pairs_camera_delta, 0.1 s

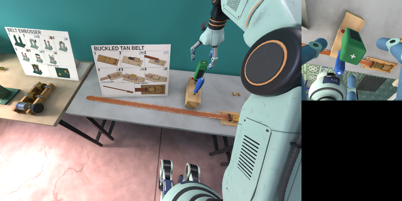R 269 -205 567, 8 58 81, 94 23 -26, 91, tips 0 -53 147, 46 27 147, -47 27 147. Base. Head 9 57. Camera 607, 0 -54 -84

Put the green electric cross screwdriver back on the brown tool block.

position x=+0 y=-13 z=-21 rotation rx=-0.2 ry=+0.0 rz=+0.0 grip=-1 thumb thumb_x=+0 thumb_y=+0 thumb_z=-1 index index_x=+0 index_y=+0 index_z=+0 middle middle_x=+0 middle_y=+0 middle_z=+0
